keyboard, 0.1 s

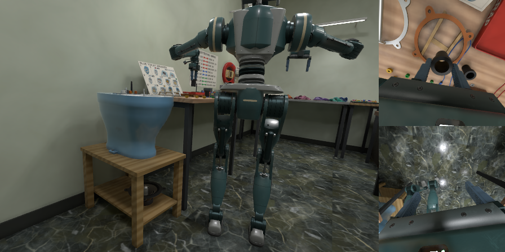R 711 -177 1319, 0 100 -1, 96 0 -27, 110. L 31 -100 1634, 0 100 -1, 51 0 86, 50. Base. Camera 846, 1 18 98, 100 -5 0

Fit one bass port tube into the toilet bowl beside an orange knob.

L> a6 r3 s5 q1 x16
